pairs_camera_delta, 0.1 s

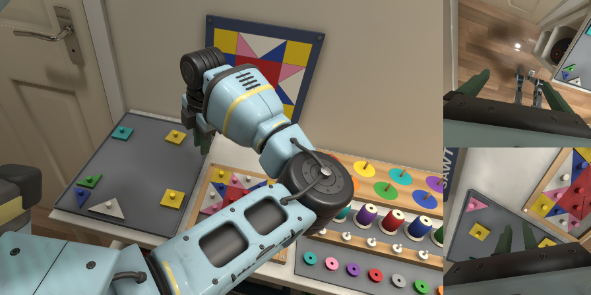R -48 -5 725, -7 72 70, 52 62 -59, 23. L -562 -118 552, -6 71 70, 99 14 -6, 110. Camera 579, 6 -71 -70

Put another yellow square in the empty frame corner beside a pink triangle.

R: position x=-34 y=-29 z=+28 rotation rx=+0.3 ry=+0.0 rz=+0.0 | L: position x=+0 y=+0 z=+0 rotation rx=+0.0 ry=+0.1 rz=+0.0
